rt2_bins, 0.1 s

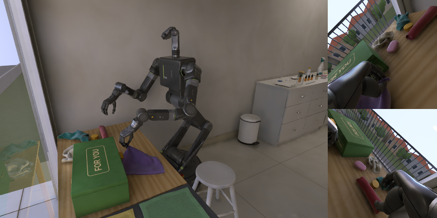R 557 -107 873, 17 5 -98, 94 29 18, 45, tips 15 17 124, 21 77 125, 4 77 126, -13 78 122, -27 79 110. L 581 245 778, 0 0 -100, -92 40 0, 0, tips 18 -45 121, 22 -61 126, 4 -59 125, -13 -54 122, -28 -56 109. Base. Camera 1001 1274 1419, -53 -77 -35, -82 57 -1

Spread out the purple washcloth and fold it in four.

0 128 128 128 128 128 128 134 128 128 128 128 128 128 128 128 128 128 128 128 128 128 128 126 117 126 128 127 124 255 128 128 128 128 128 128 128 128 128 128 128 128 128 128 128 128 128 128
